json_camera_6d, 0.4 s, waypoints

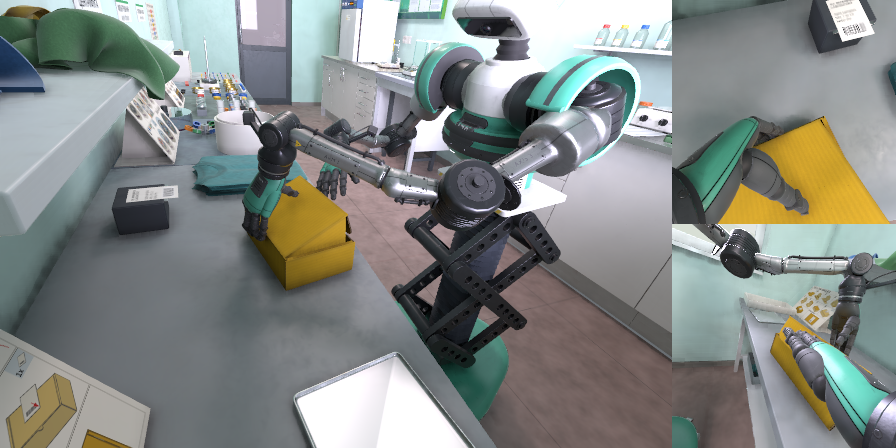R 34 -63 878, 21 97 10, -25 15 -96, 29, tips 56 104 75, 27 143 97, 5 153 102, -18 145 98, -38 122 86. L -138 -30 753, 23 37 90, 74 -67 8, 96, tips 15 12 123, 21 -105 125, 4 -108 125, -12 -109 121, -28 -104 102. Base. Camera 1244, 7 -86 -50
{"right": {"position": [0.034, -0.063, 0.878], "rotation": [0.946, -0.178, -0.271, -0.246, 0.153, -0.957], "gripper": 0.029, "thumb": [0.056, 0.104, 0.075], "index": [0.027, 0.143, 0.097], "middle": [0.005, 0.153, 0.102], "ring": [-0.018, 0.145, 0.098], "little": [-0.038, 0.122, 0.086]}, "left": {"position": [-0.138, -0.030, 0.753], "rotation": [-0.629, -0.649, 0.429, 0.742, -0.665, 0.081], "gripper": 0.096, "thumb": [0.015, 0.012, 0.123], "index": [0.021, -0.105, 0.125], "middle": [0.004, -0.108, 0.125], "ring": [-0.012, -0.109, 0.121], "little": [-0.028, -0.104, 0.102]}, "base": [0.000, 0.000, 0.000]}

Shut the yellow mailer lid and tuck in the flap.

{"right": {"position": [0.030, -0.062, 0.871], "rotation": [0.918, -0.190, -0.348, -0.314, 0.187, -0.931], "gripper": 0.029, "thumb": [0.056, 0.104, 0.075], "index": [0.027, 0.143, 0.097], "middle": [0.005, 0.153, 0.102], "ring": [-0.018, 0.145, 0.097], "little": [-0.043, 0.122, 0.087]}, "left": {"position": [-0.137, -0.030, 0.755], "rotation": [-0.625, -0.651, 0.431, 0.742, -0.667, 0.068], "gripper": 0.096, "thumb": [0.015, 0.013, 0.123], "index": [0.021, -0.107, 0.124], "middle": [0.004, -0.105, 0.126], "ring": [-0.012, -0.105, 0.122], "little": [-0.028, -0.104, 0.102]}, "base": [0.000, 0.000, 0.000]}
